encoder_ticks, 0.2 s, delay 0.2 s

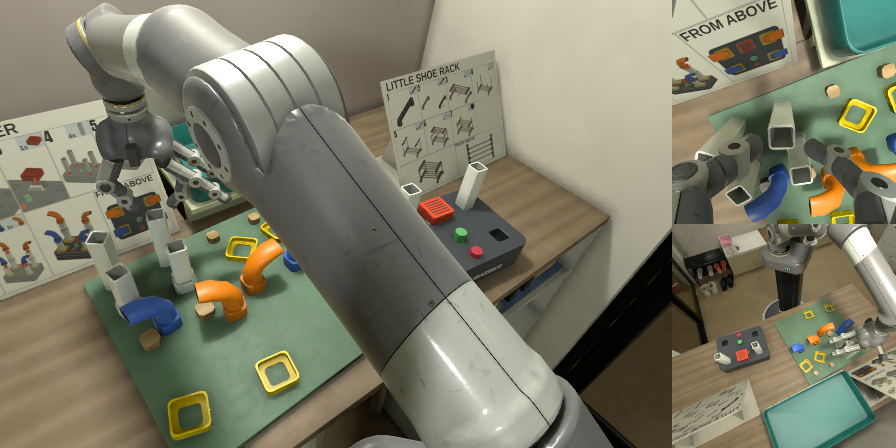R joints -55 56 -8 51 -18 86 88, 516 572 175, 0 0 -100, 42 -91 0, 42, tips 0 -34 176, 30 125 156, 0 31 178, -30 125 157. Torso joints 843. Camera -29 191 706, 73 6 -69, 16 -98 8
1421,2689,1954,2631,1842,3030,3055,42,0,-34,176,30,125,156,0,31,178,-30,125,157,843

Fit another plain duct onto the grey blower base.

1426,2709,1968,2643,1849,2992,3021,43,0,-34,176,30,125,156,0,32,178,-30,125,156,843
